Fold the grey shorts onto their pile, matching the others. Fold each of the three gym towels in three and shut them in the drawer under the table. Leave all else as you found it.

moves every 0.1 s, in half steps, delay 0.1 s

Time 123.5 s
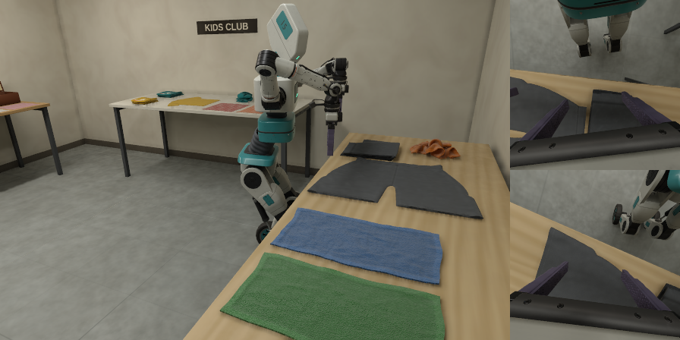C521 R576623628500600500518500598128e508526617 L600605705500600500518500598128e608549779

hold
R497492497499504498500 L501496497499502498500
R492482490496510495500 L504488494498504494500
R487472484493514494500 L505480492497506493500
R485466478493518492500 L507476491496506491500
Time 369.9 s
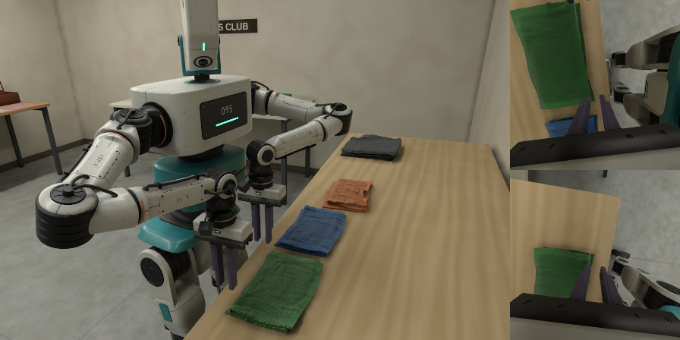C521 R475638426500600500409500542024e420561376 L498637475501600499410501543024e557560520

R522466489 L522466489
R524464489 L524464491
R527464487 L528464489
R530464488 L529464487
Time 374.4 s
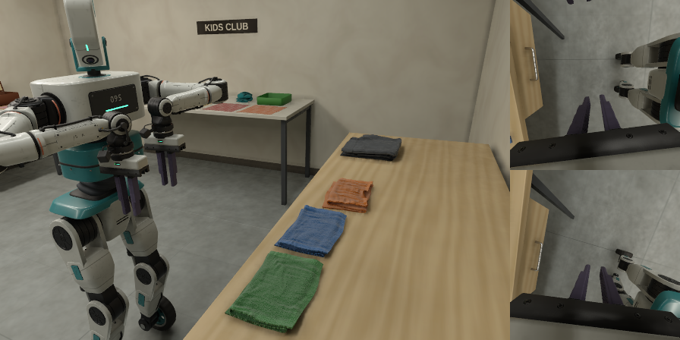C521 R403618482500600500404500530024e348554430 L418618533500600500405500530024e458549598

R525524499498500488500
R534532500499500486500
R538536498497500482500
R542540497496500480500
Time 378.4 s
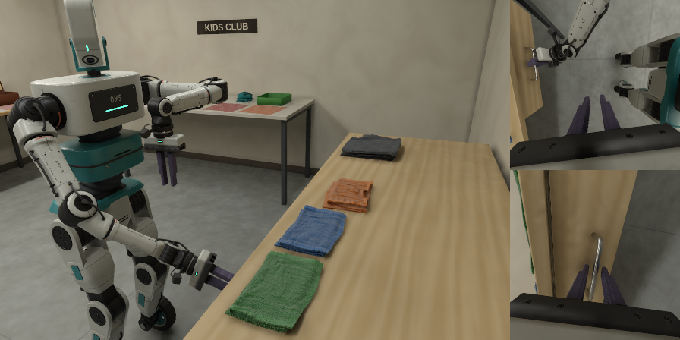C521 R483686476589541481462591518030e368609474 L418618533500600500405500530024e458549598

hold
R500500500500500500470
hold
hold
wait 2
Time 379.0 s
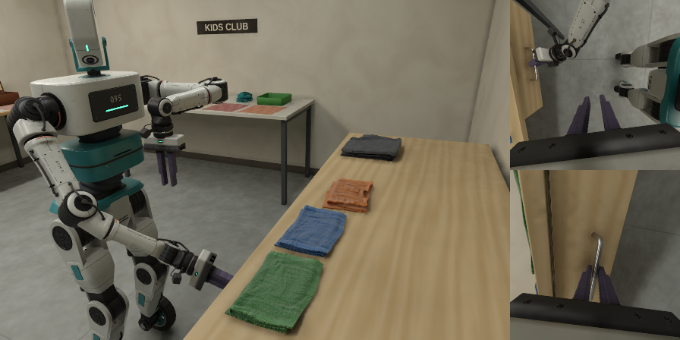C521 R483686476589541481462591518012e368609474 L418618533500600500405500530024e458549598

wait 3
R496500501
R489500504
R479500508
R471500513
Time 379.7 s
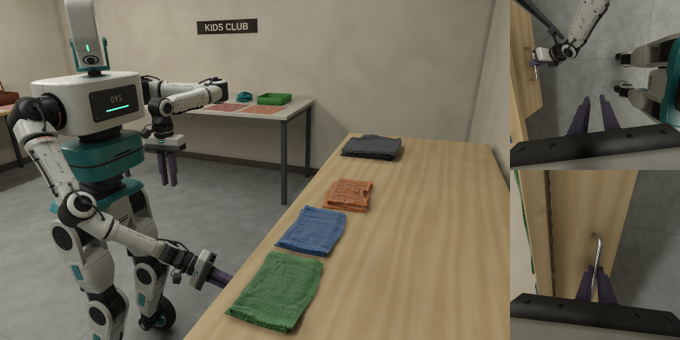C521 R483686476589541481462591518012e368609474 L419618533500600500405500530024e458549598

R465500516
R463500516
R462500517
R460500518
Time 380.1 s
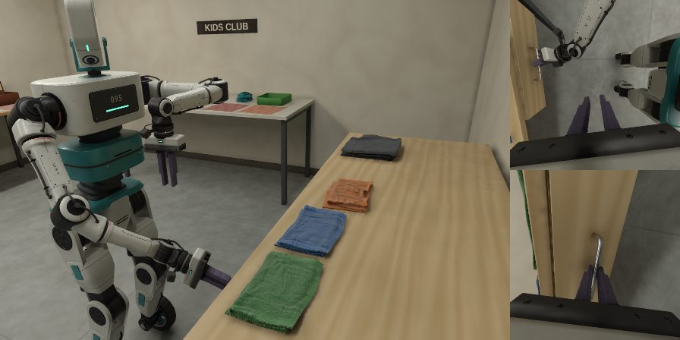C521 R478686479589541481462591518012e364610471 L419618533500600500405500530024e458549598

R456500519
R454500520
R454500520
R452500521
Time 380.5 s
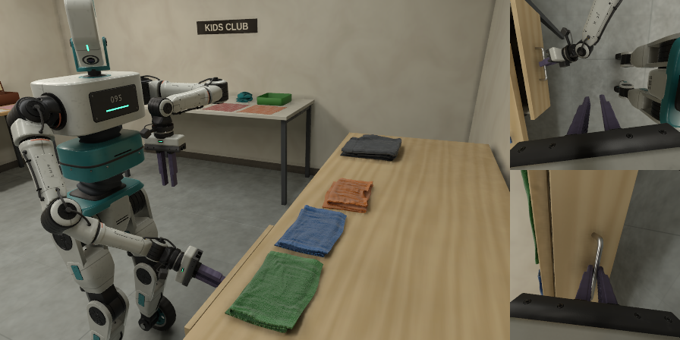C521 R470686483589541481462591518012e357612468 L419618533500600500405500530024e458549598

R450500521
R451500523
R451500523
R449500524
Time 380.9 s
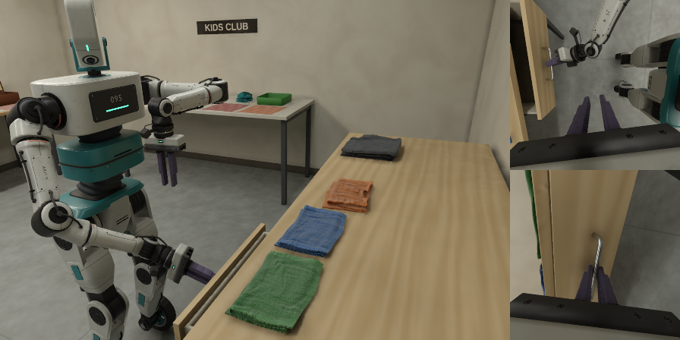C521 R462686486589541481462591518012e351613467 L419618533500600500405500530024e458549598

R449500524
R451500523
R450500521
R451500523
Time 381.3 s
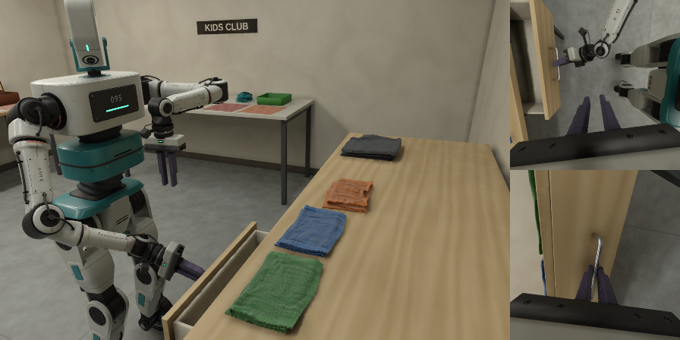C521 R454686490589541481462591518012e346614466 L419618533500600500405500530024e458549598

R452500521
R454500520
R456500519
R456500519
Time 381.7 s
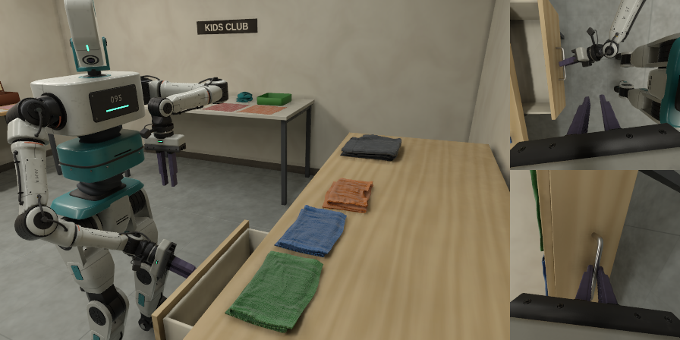C521 R447686493589541481462591518012e341614465 L419618533500600500405500530024e458549598

R460500518
R462500517
R463500516
R465500516
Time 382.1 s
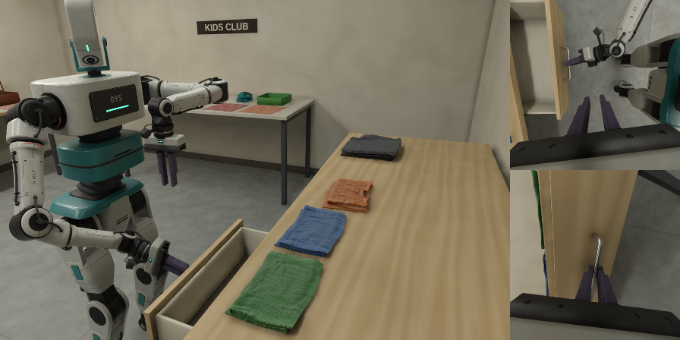C521 R441686496589541481462591518012e338615465 L419618533500600500405500530024e458549598

R473500513
hold
hold
hold
R481500507
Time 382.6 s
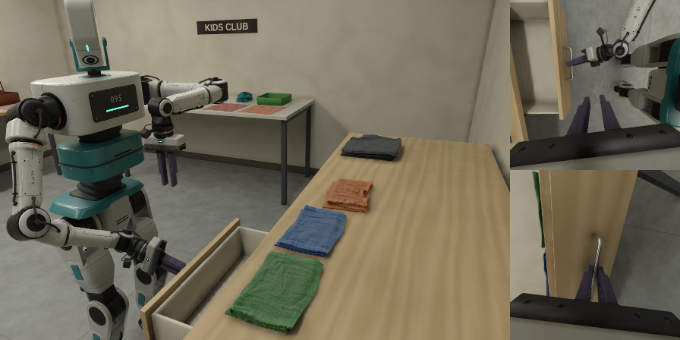C521 R440686497589541481462591518012e337615465 L419618533500600500405500530024e458549598

R476500511
R469500514
R465500516
R462500517
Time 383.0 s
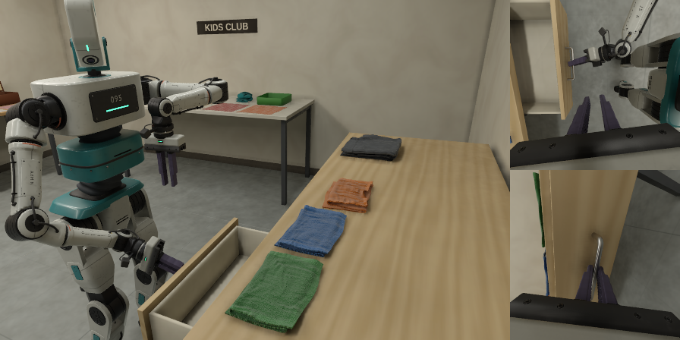C521 R437686498589541481462591518012e335615465 L419618533500600500405500530024e458549598

R460500518
R458500519
R458500519
R458502519
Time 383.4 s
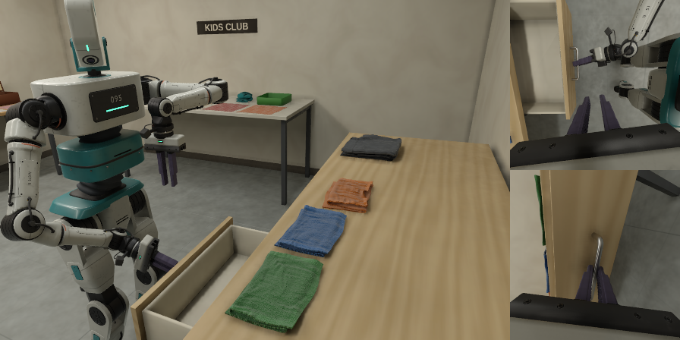C521 R431686501589541481462591518012e332616466 L419618533500600500405500530024e458549598

R460502518
R463502516
R467502515
R473502513
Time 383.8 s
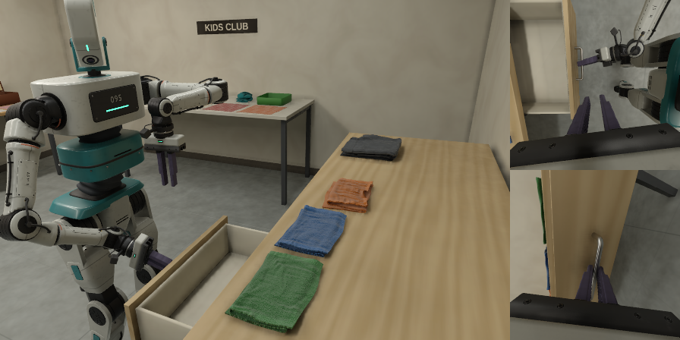C521 R426686503589541481462591518012e329616466 L419618533500600500405500530024e458549598

R478502509
hold
hold
hold
R481502507504500505500
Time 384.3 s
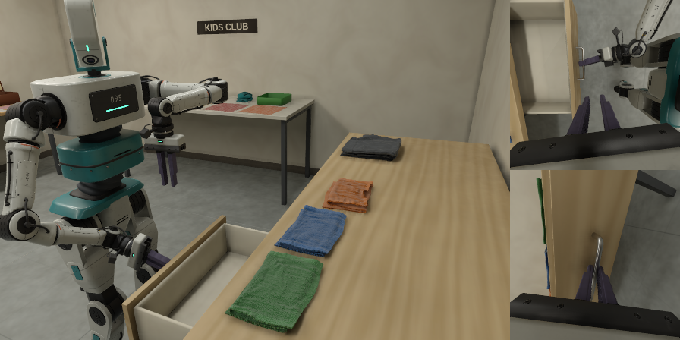C521 R426686504589541481462591518012e329616466 L419618533500600500405500530024e458549598

R478502511505500509500
R475502512506500510500
R472502511507500512500
R472504511508500514500
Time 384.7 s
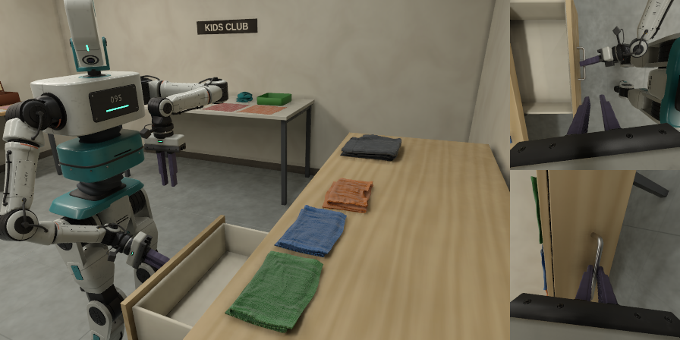C521 R424686504586547482456588520012e328615465 L419618533500600500405500530024e458549598

R472504511508500514500
R472504511508500514500
R472504511508500514500
R472504511508500514500
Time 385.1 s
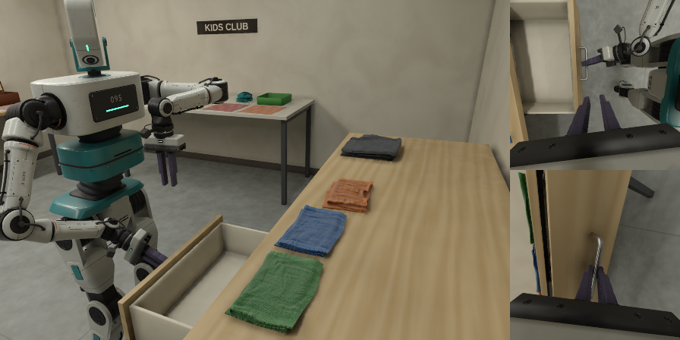C521 R421687506581556484448582524012e327614463 L419618533500600500405500530024e458549598

R472504511510500513500
R473504513510500513500
R475504512507500512500
R476502511505500509500
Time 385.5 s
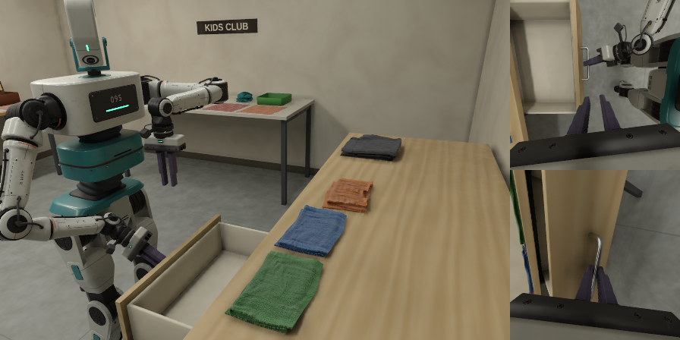C521 R419687507576563486441576527012e327612461 L419618533500600500405500530024e458549598

hold
R481502507
R483502507503500503500
hold
hold
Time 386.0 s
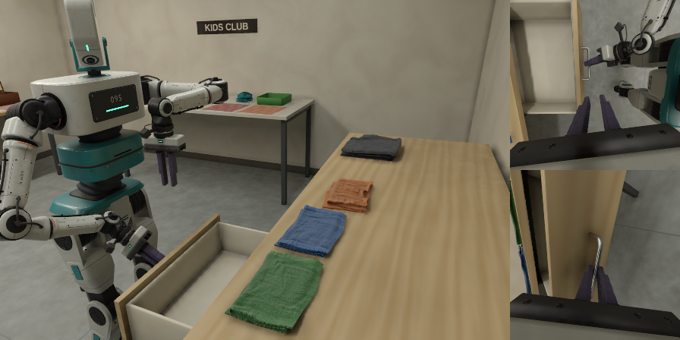C521 R418687507575565487440575528012e327612460 L419618533500600500405500530024e458549598

R500500500500500500500
hold
hold
hold
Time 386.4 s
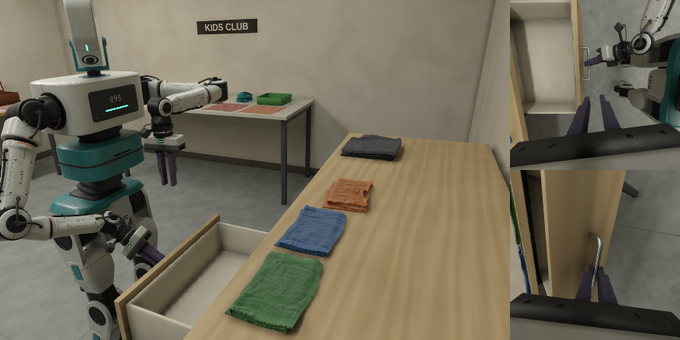C521 R418687507575565487440575528012e327612461 L418618533500600500405500530024e458549598

R498500501500500500514
hold
hold
hold
hold
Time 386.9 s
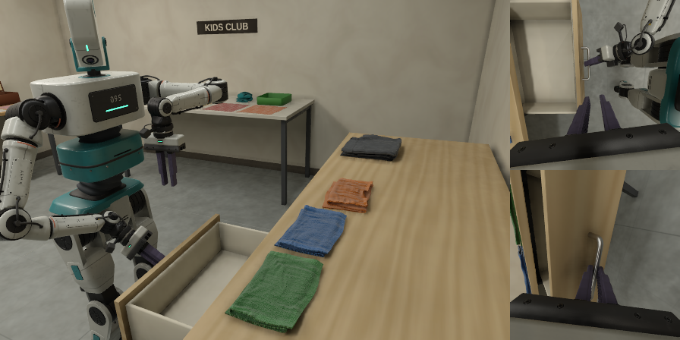C521 R418687507575565487440575528021e327612460 L418618533500600500405500530024e458549598

hold
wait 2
R496498500
R481492505504500505500
R468486510505500509500
